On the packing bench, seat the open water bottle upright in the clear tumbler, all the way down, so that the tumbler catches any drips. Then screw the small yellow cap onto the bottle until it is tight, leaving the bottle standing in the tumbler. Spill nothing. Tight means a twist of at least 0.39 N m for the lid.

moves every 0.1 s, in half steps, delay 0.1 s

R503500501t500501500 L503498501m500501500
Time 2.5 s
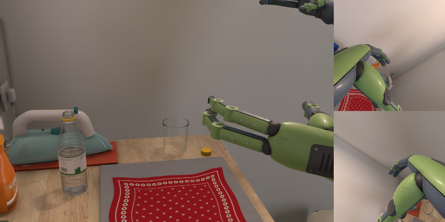C522 R576521493412495453453492588118t515472641i523610644m506610644e714477504 L536542364479501598598505521118t515527641i523390644m506390644e622476353

R497506502502500499500t500504502i500495500m500495500 L499508506499502496500t500496502i500505500m500505500
R489516502504498495500t500505502 L493522512498504487500
R477532506508496490500t500507502i500495500m500495500 L486542519496508476500i500505500m500505500
R468546509509494484500t500505501i500495500m500495500 L482560527493512468500t500495501i500505500m500505500
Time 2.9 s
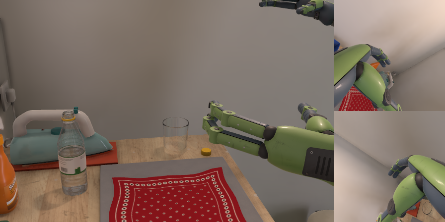C522 R575523493412498452453491588114t515476642i523606644m506606644e713477504 L535545365480503598598501520114t515524642i523394644m506394644e621476352

R461558514509494482500t500503501i500497500m500498500 L479572531491514461500t500494502i500503501m500501500
R459566518511494481500t500512503i500490501m500494500 L479576533489514459500t500484504i500509501m500504500
R460572519513492479500t500503501i500497500m500499500 L481578532487514458500t500497501i500502500m500502500
R461576521512490478500t500510502i500493501m500496500 L484580530484512458500t500491502i500507500m500505500
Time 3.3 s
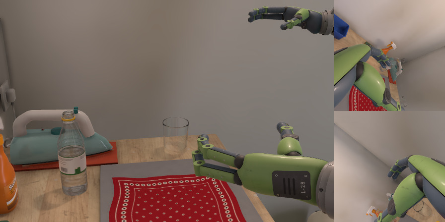C522 R568534495415510449448491585098t515486645i523598644m506601644e705477506 L532558371490511599597479512098t515513645i523402645m506398644e616478350

R466576525510488479500t500493497i500504499m500501500 L486580529482512459500t500508497i500497499m500499500
R468576528508488480500 L487580528478510460500m500499500
R473576535507488481500 L486580526476510461500
R477578537504486481500t500497499 L487580523473508463500t500503499i500498500
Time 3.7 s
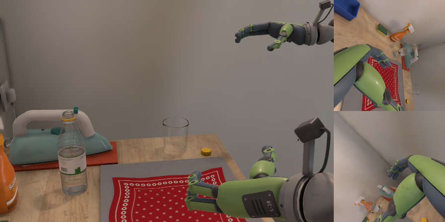C522 R561549499421524444441494581103t515482643i523600644m506601644e694478510 L529573376502523597589456509103t515518643i523400644m506399644e610480348

R481576544502486482500 L484572520469508465500
R483572550502484484500 L481558518467506469500
R485568556501484487500 L474540515463504474500
R487564564499484488500 L463522513458502480500
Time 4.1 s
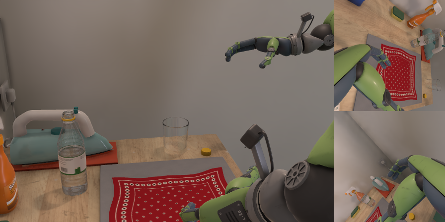C522 R558563507429533437434499575105t515481643i523601643m506601644e684482516 L527587379513539591579440514106t515519643i523399644m506399644e604482346

R489558570497486492500 L445512515456500488500
R488552575497486495500 L427506520453498498500
R487546578494488499500 L409508529459494511500
R485542582494490502500e460546548 L394506539464492522500
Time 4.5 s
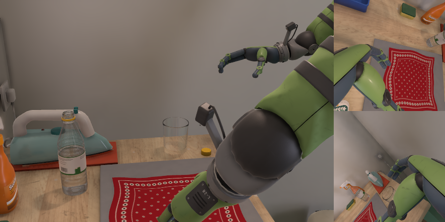C522 R555574519437535431427504568105t515481643i523601643m506601644e677489525 L516591381517561578575441530106t515519643i523399644m506399644e601482348

R483538583494494506500 L389508550475490531500
R481532583496496508500 L390508559483490536500
R481528580497498509500 L396510567494488538500
R484524573497500509500 L399508575501488540500
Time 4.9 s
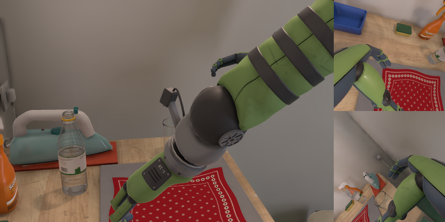C522 R552580533439531427424503565105t515481643i523601643m506601644e670497534 L495594390500573568582460542106t515519643i523399644m506399644e593485350

R489520560497502509500 L407512574507490539500
R493514543 L418512572510490537500e430556463
R494508528499502506500 L425512572514490536500e427566455
R498502516 L429508581518490538500e421580457
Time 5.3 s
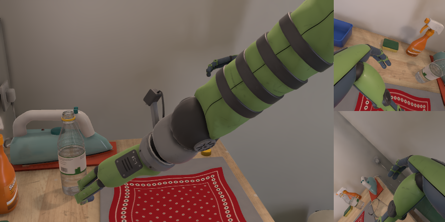C522 R550584544437527427424501565105t515481643i523601643m506601644e666504540 L478596404480569570586478546106t515519643i523399644m506399644e582492347

L431510584524490539500e415596456
L438512584527492540500
L446512582530494538500
L456512578531494535500
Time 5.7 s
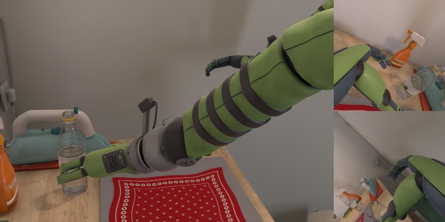C522 R550584545437526427425500566105t515481643i523601643m506601644e665506541 L465597420463552577588492548106t515519643i523399644m506399644e568507341

L463512570531494532500
L475510555527496526500
L482508538519498518500
L494502521511498509500
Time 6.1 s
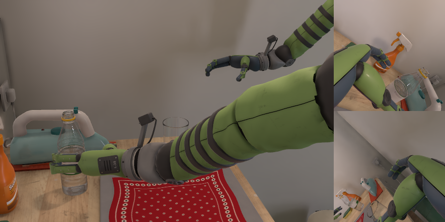C522 R549584545437526427425500566105t515481643i523601643m506601644e665506541 L457597432453530583587499549106t515519643i523399644m506399644e554526337

hold
L502498503
hold
hold
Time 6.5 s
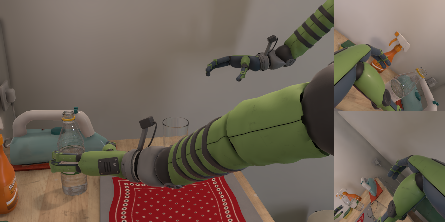C522 R550584545437526427425500566105t515481643i523601643m506601644e666506541 L457597434452526584587500550106t515519643i523399644m506399644e552531337

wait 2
R503498498 L503496498
hold
R504496499 L504496499
L504496499
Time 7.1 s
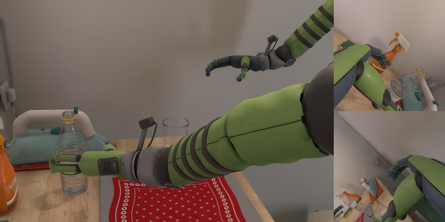C522 R550584545437526427425500566105t515481643i523601643m506601644e666506541 L457597434452526584587500550106t515519643i523399644m506399644e552531337

R503498501
hold
hold
L496500515
L484504534
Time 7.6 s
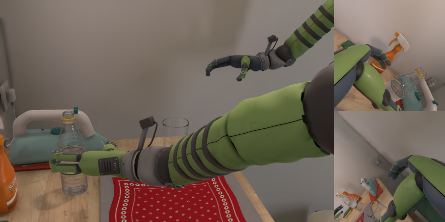C522 R550584545437526427425500566105t515481643i523601643m506601644e666506541 L457597434452526584587500550106t515519643i523399644m506399644e552531337

L472510559
L464516572
L463518575
L466518571
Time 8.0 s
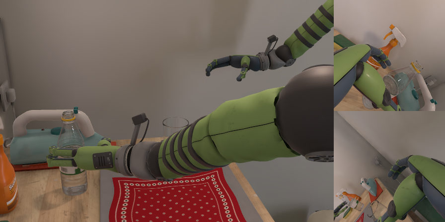C522 R550584545437526427425500566105t515481643i523601643m506601644e666506541 L452600444452526584587499550106t515519643i523399644m506399644e547535343

L474514558
L478510543
L489504527
L496500512
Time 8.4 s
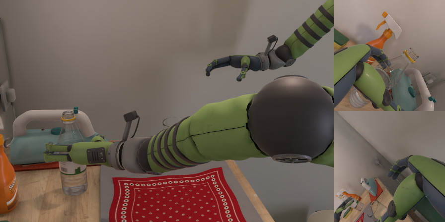C522 R550584545437526427425500566105t515481643i523601643m506601644e666506541 L447602454452526584587500550106t515519643i523399644m506399644e542541352

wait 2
L502498499t500498500i500501500m500501500
Lt500495502i500507500m500507500
Lt500491502i500512500m500512500
Lt500489500i500512500m500512500
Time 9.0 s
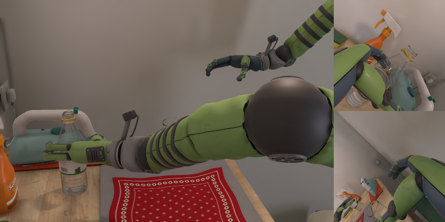C522 R550584545437526427425500566105t515481643i523601643m506601644e666506541 L446603455452526584587500550102t515518643i523401644m506401644e541542354

Lt500493499i500512500m500512500
Lt500495499i500512500m500512500
Lt500495501i500512500m500512500
Li500505500m500499500
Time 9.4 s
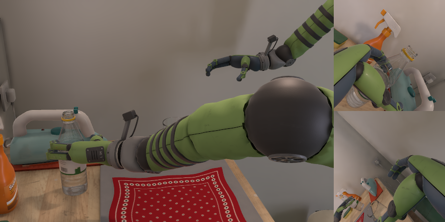C522 R550584545437526427425500566105t515481643i523601643m506601644e666506541 L446603455452526584587500550077t515509646i523417644m506417644e541542354

Lt500492499i500505500m500496500
Lt500494500
Li500501500
Lt500495501i499505499m500504499
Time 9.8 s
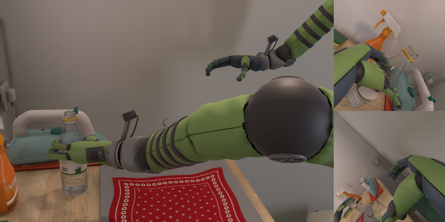C522 R550584545437526427425500566105t515481643i523601643m506601644e666506541 L446603455452526584587500550067t515502645i523424644m506417644e541542354

Lt500487503i499512497m500508499
Lt500477504i498519495m500510498
Lt500477503
Lt501477502i498520496m500510498
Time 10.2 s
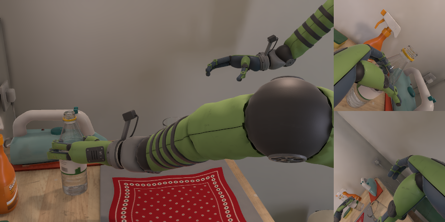C522 R550584545437526427425500566105t515481643i523601643m506601644e666506541 L446603455452526584587500550058t515496647i523425643m506421643e541542354

Lt501480501m500510498
L502486499
L502466499
L503440501
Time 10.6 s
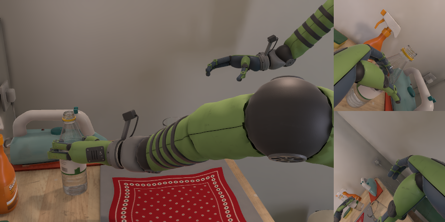C522 R550584545437526427425500566105t515481643i523601643m506601644e666506541 L446603455452526584587499550054t515493647i522426643m506422644e541541354

L507416503
L514404510499502503500
L522400519e528436506
L537408530498504501500
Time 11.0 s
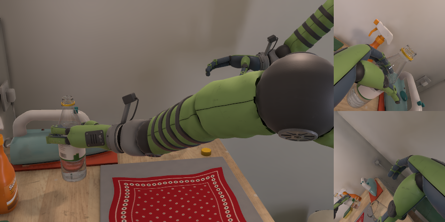C522 R550584545437526427425500566105t515481643i523601643m506601644e666506541 L447591455452526584587500550054t514493647i522426643m506422644e545533354

L549420542500506500500
L562440553500508500500
L569458560500510500500
L575476565498510501500
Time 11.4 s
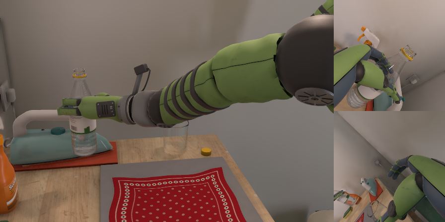C522 R550584545437526427425500566105t515481643i523601643m506601644e666506541 L454577462455525585588500547054t514493647i522426643m506422644e550522356

L578488566498510501500
L579494568500510500500t503482502
L578496566500510500500
L579496568500510500500e493498529
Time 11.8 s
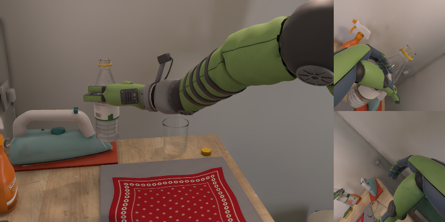C522 R550584545437526427425500566105t515481643i523601643m506601644e666506541 L468574474460526588591500542053t514493647i522426643m506422644e551518360

L579498568499510498500e491502530
L579500568499510498500e492502532
L578500566498510501500
L578498566500510500500
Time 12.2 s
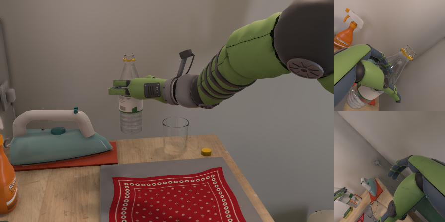C522 R550584545437526427425500566105t515481643i523601643m506601644e666505541 L482574486465526590593500536052t515492648i522427643m506423644e550518365

L578498566500508500500
L579498568500508500500
L579498568498510501500
L575498563498510501500
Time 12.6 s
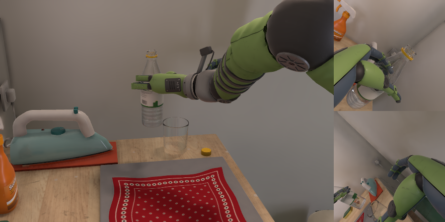C522 R550584545437526427425500566105t515481643i523601643m506601644e666505541 L496574498470526592595500531052t516492648i522427643m506423644e549517372

L570498559500508500500t501483500i499518496m499508498e492510542
L559498549500508500500
L546496539
L529498522
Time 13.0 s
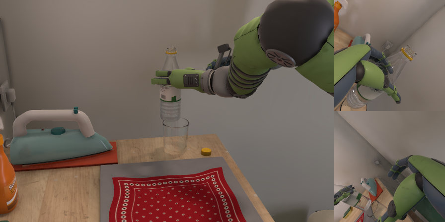C522 R550584545437526427425500566105t515481643i523601643m506601644e666505541 L509575509475526593597500526054t515494647i523427644m506422644e548519380

L517496511500502500500
hold
Lt501482501i499518496m500508498
hold
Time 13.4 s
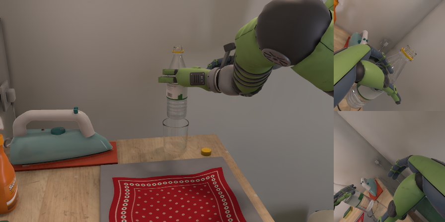C522 R550584545437526427425500566105t515481643i523601643m506601644e666505541 L512575512476526594597500525055t515494647i523427644m505422644e548519382

L501498497
L501508497497500502500
L502524499492500503500
L503542501
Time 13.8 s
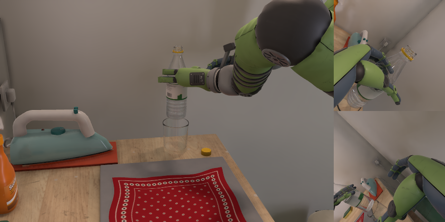C522 R550584545437526427425500566105t515481643i523601643m506601644e666505541 L512575512476526594597500525055t514495646i523427644m506422644e548519382

L503552501496500501500
L503558498
L502560496
L503560498
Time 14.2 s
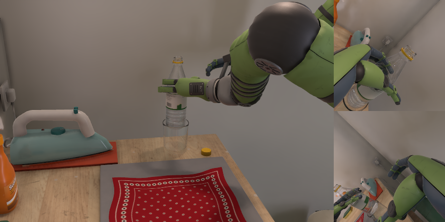C522 R550584545437526427425500566105t515481643i523601643m506601644e666505541 L512584512476529593597501524055t514495646i523426644m506422644e546523385

L502558499e477550513
L502552499
L501544497
L501532497t503482502i499517496
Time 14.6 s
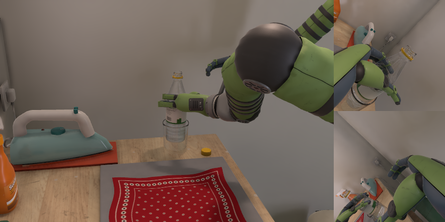C522 R550584545437526427425500566105t515481643i523601643m506601644e666506541 L512595512476529593597501524055t514495646i523426644m506422644e542532387

L502524499498500501500
L502516499
hold
hold
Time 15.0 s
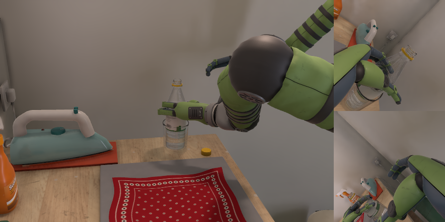C522 R550584545437526427425500566105t515481643i523601643m506601644e666505541 L512600512476529593597502524055t516494647i523426644m506422644e541535388

hold
L502498499
hold
hold
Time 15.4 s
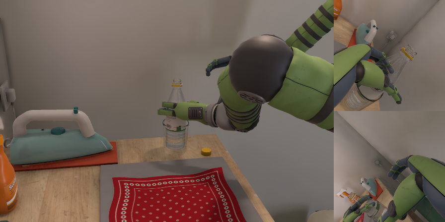C522 R550584545437526427425500566105t515481643i523601643m506601644e666506541 L512600512476529593597502524055t517494647i523426644m506422644e541535388

hold
L502496499
Lt499483501
hold
